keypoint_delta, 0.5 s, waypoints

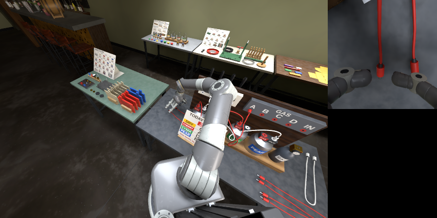R 142 833 724, -1 100 2, -89 0 -46, 28, tips 0 -28 157, 30 120 162, 0 24 158, -30 123 158. Base. Camera 1669, 0 77 64, 100 0 0

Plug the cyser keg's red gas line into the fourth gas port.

R501518504495500502505501503t500501501i500506495m500501501r500502498 B500500500
